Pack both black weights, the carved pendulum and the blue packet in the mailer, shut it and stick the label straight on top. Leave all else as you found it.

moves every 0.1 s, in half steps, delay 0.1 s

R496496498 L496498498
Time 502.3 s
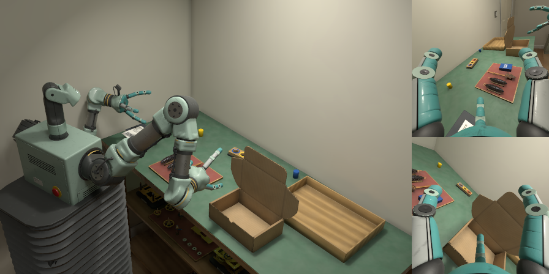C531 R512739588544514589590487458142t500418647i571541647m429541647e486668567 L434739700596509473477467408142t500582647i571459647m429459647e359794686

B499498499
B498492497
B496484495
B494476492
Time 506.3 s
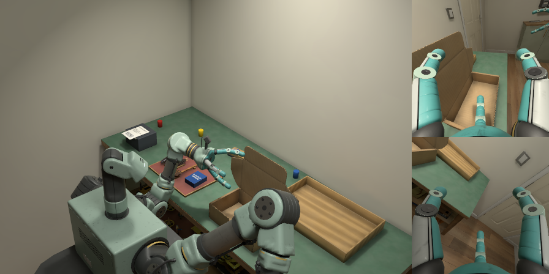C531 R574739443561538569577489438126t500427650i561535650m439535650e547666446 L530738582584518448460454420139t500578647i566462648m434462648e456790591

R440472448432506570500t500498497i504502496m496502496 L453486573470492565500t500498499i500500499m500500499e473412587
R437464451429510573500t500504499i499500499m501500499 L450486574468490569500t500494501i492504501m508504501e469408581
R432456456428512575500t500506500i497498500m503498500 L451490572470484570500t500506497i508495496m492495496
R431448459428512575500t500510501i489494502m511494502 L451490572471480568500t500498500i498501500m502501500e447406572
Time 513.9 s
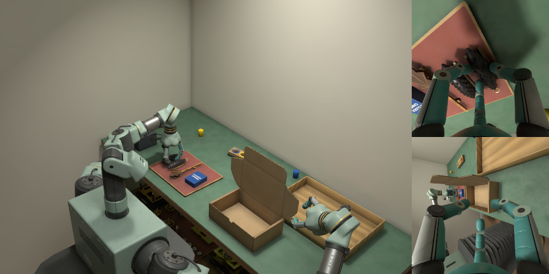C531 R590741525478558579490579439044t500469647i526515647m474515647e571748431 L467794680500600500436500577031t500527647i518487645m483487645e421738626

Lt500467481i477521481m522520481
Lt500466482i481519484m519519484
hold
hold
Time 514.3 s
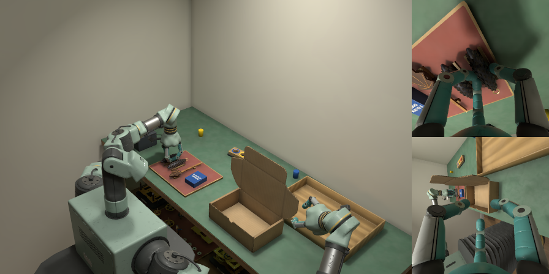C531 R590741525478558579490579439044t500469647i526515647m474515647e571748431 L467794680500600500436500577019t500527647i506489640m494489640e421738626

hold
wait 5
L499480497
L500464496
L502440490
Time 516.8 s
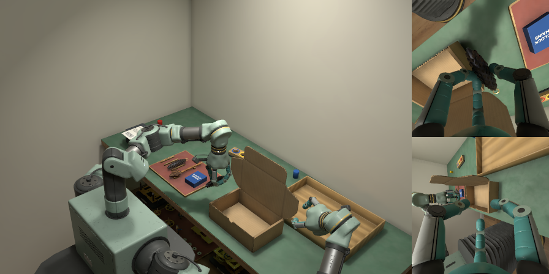C531 R590741525478558579490579439044t500469647i526515647m474515647e571748431 L522770604500600500435499576019t500527647i506489640m494489640e452728618

L587500397e600492432
L565498422e572490445
L543496449
L520494476
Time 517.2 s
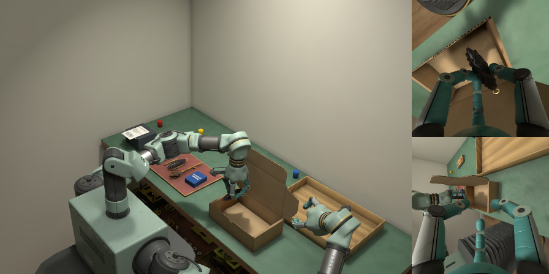C531 R590741525478558579490579439044t500469647i526515647m474515647e571747431 L539771586500600500435500576019t500526647i506489641m494489640e472727605

hold
hold
hold
hold
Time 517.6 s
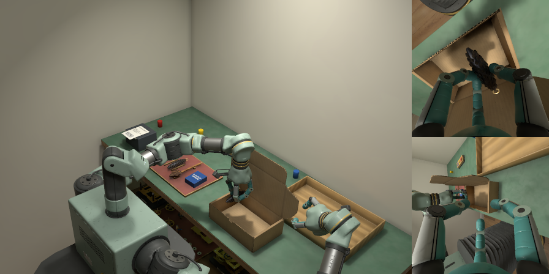C531 R590741525478558579490579439044t500469647i526515647m474515647e571747431 L540771585500600500435500576019t500526647i506489641m494489640e473727604

L496496498
L496498498
L496512500
L497528501
L497554501
L497574501
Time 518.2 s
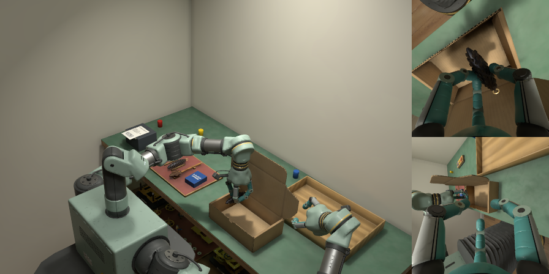C531 R590741525478558579490579439044t500469647i526515647m474515647e571747431 L540774585500600500435500576019t500526647i506489641m494489640e473729604

L496584500
L496582500
L496566500
L496548500
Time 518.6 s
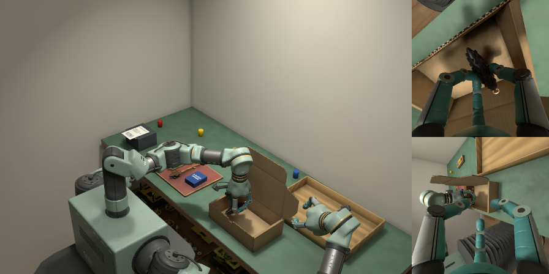C531 R590741525478558579490579439044t500469647i526515647m474515647e571747431 L540788585500600500435500576019t500526647i506489641m494489640e472739605

L496528500
L497518501t500467482i481518483m519518483
Lt500475488i488513490m511513490
Lt500491496i505504501m495503501
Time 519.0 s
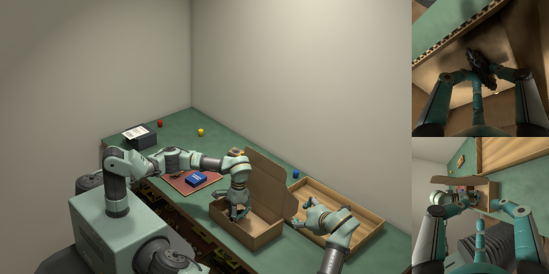C531 R590741525478558579490579439044t500469647i526515647m474515647e571747431 L540796585500600500435500576019t500526647i506489641m495489640e472744604

Lt500503500i518496506m481496506
Lt500504500i521495506m478495506
Lt500504500i522495505m478495505
Li516497502m484497502
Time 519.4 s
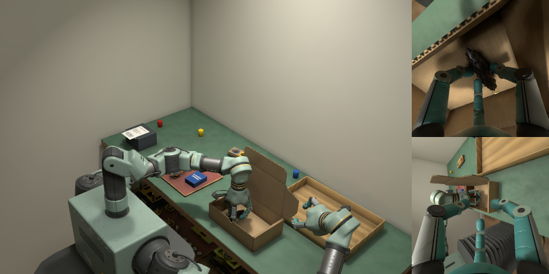C531 R590741525478558579490579439044t500469647i526515647m474515647e571747431 L540796585500600500435500576036t500529646i519485645m481485645e472744604

L496498498t500501500i504500500m496500500
Li498501500m502502500
Li495502499m505502499
Li497501500m504501500
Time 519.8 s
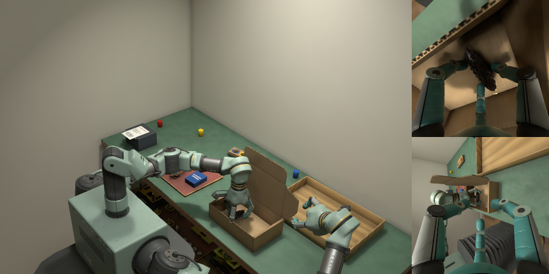C531 R590741525478558579490579439044t500469647i526515647m474515647e571747431 L540796585500600500435500576051t500531646i530483647m469483647e472744604

hold
Li499500500
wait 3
L497498503
L497500503
hold
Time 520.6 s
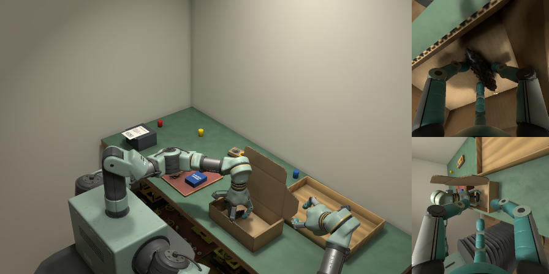C531 R590741525478558579490579439044t500469647i526515647m474515647e571747431 L540796585500600500435500576047t500532647i527484647m473484647e472744604

hold
L496498500
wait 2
L497478501
L497454501
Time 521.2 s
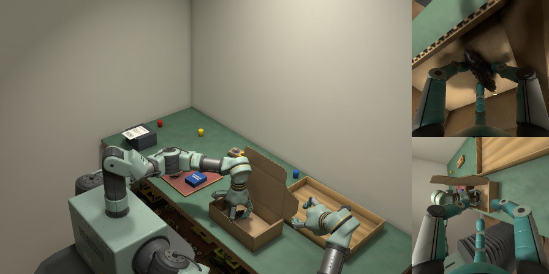C531 R590741525478558579490579439044t500469647i526515647m474515647e571747431 L539797585500600500435500576047t500532647i527484647m473484647e471744604

L497414501
L495388502
L483380512
L466396531t500501500i501500500m499500500
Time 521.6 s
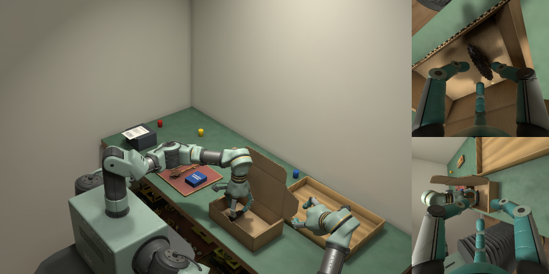C531 R590741525478558579490579439044t500469647i526515647m474515647e571747431 L539785585500600500435500576047t500532647i527484647m473484647e472736605

L438430562
L412462590i501499500m498499500e416482558
L394486610e395498566
L388496618t500501500i501499500e386504562
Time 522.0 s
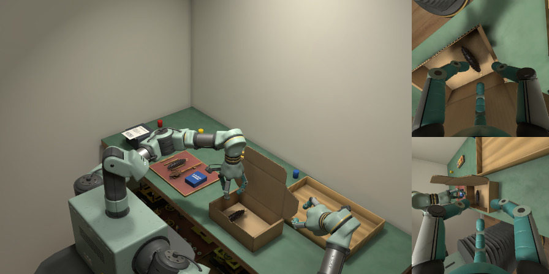C531 R590741525478558579490579440044t500469647i526515647m474515647e571747431 L531771594500600500435500576049t500532647i528484647m472484647e463726612

L389500621e385500553
L392504624t500502500i502499500m499499500e392502543
L397508629
L401514633m499499500
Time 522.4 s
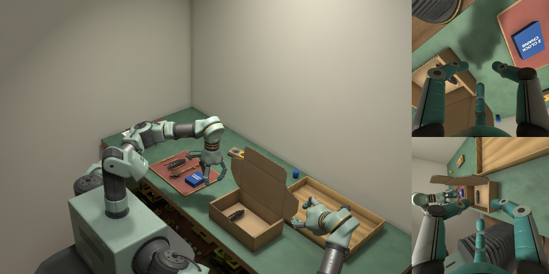C531 R590741525478558579490579439044t500469647i526515647m474515647e571747431 L509771619500600500435501576052t500534647i529483647m471483647e437727624

L407518635502498501500
L409518639t500501500i501500500m499500500
L411518640
L412518638t500501500m499500500
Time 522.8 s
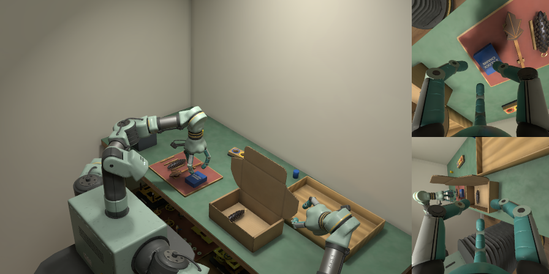C531 R590741525478558579490579439044t500469647i526515647m474515647e571747431 L495774640500600500435500576054t500535647i530482647m470482647e426727626

L418518625
L428516608
L448510579
L465504552
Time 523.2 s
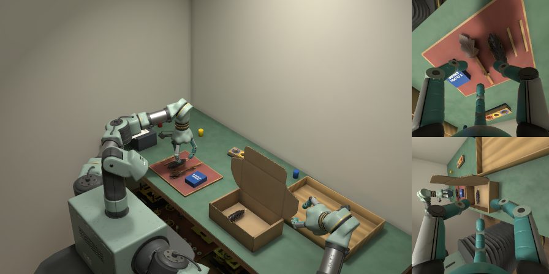C531 R590741525478558579490579439044t500469647i526515647m474515647e571748431 L480777663500600499434500576055t500536647i531483647m469483647e420727627

L482500525
hold
L497498501
hold
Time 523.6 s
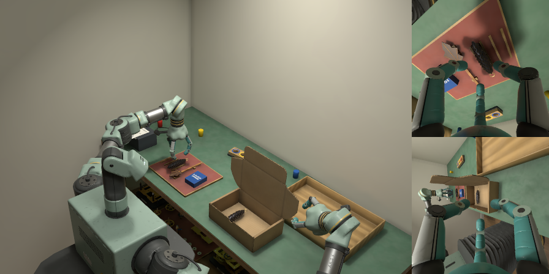C531 R590741525478558579490579439044t500469647i526515647m474515647e571747431 L476778670500600500435500576055t500536647i531483647m469482647e420727627

hold
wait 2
L500496496
hold
L500498496
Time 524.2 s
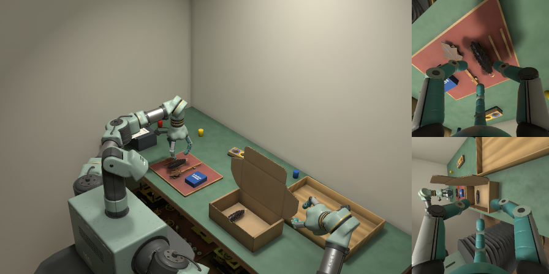C531 R590741525478558579490579439044t500469647i526515647m474515647e571747431 L476778670500600500434500576055t500536647i531483647m469482647e420727627

L499498497
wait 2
L499510497500502500500
L498524499
L498544499500504500500
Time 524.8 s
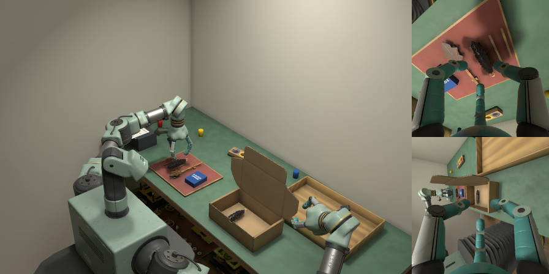C531 R590741525478558579490579439044t500469647i526515647m474515647e571747431 L476779670500600500435500576055t500536647i531483647m469482647e420728627

L498556499
L498558499
L498552499
L498536499
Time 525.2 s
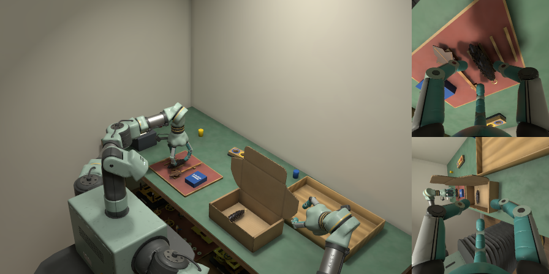C531 R590741525478558579490579439044t500469647i526515647m474515647e571747431 L476788670500600500436500577055t500536647i531483647m469482647e420732627

L499522497
L499510497
hold
hold
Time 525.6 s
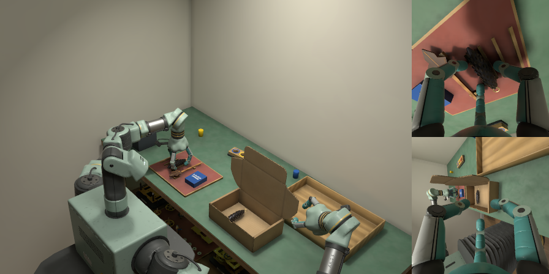C531 R590741525478558579490579439044t500469647i526515647m474515647e571747431 L476794670500600500436500577055t500536647i531483647m469482647e420735627

Lt500496500i496502500m505502500
Lt500488500i489506500m511506500
Lt500488500i489506500m511506500
Lt500488500i489506500m512507500
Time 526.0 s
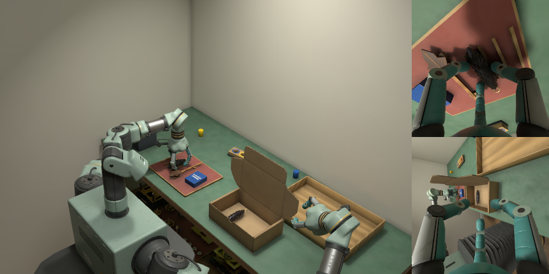C531 R590741525478558579490579439044t500469647i526515647m474515647e571747431 L476794670500600500436500577041t500529647i525486647m476486647e420735627

Lt500494497i493505496m507504496
Lt500482491i481514487m519513487
Lt500471483i470521476m529520476
Lt500467482i472522477m527521478
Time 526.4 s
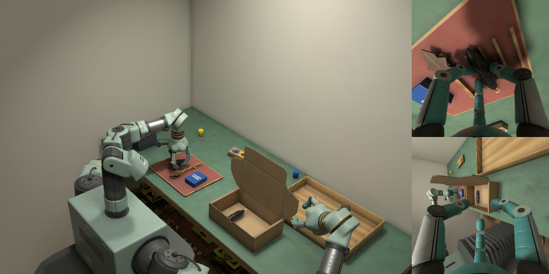C531 R590741525478558579490579439044t500469647i526515647m474515647e571747431 L476794670500600500436500577025t500527647i513488643m488489643e420735627

Lt500466482i477519481m522519481
Li481518483m519519483
hold
Lt500467482
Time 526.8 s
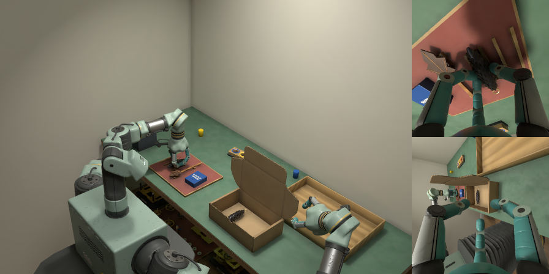C531 R590741525478558579490579439044t500469647i526515647m474515647e571747431 L476794670500600500436500577019t500527647i506489640m495489640e420735627

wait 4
L496492498
hold
hold
L499494497
hold
hold
L499484497
L499470497
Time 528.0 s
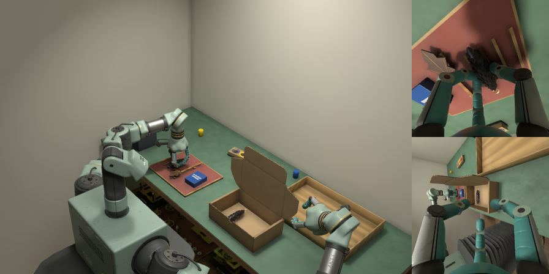C531 R590741525478558579490579439044t500469647i526515647m474515647e571747431 L476794670500600500436500577019t500527647i506489640m495489640e419735627

L501446494
L505426485
L522424457
L542434427
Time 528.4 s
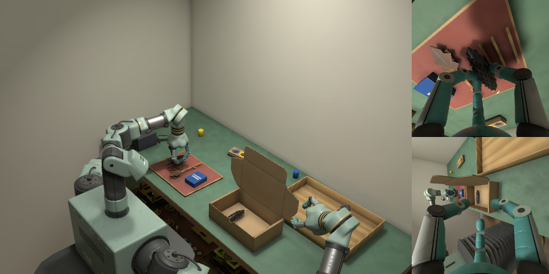C531 R590741525478558579490579439044t500469647i526515647m474515647e571747431 L476787670500600500436500577019t500527647i506489640m495489640e419731627

L561450396
L574458378
L579464367498500499500
L581466363
